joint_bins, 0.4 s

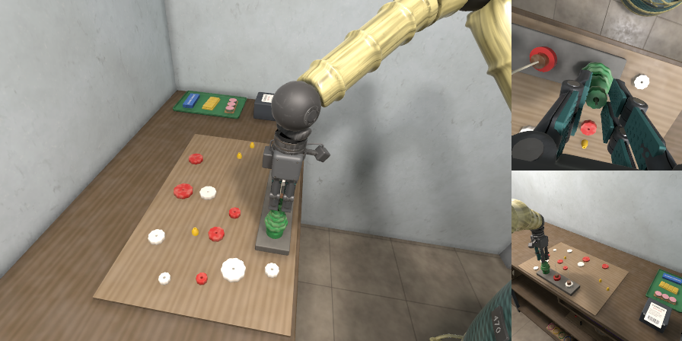R joints 139 28 48 114 -54 -64 45, 638 -71 152, 0 0 -100, -28 96 0, 24. Torso joints 543. Camera 519 374 607, 30 -71 -64, -90 -43 5

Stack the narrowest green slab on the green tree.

125 127 126 130 124 133 130 35 129
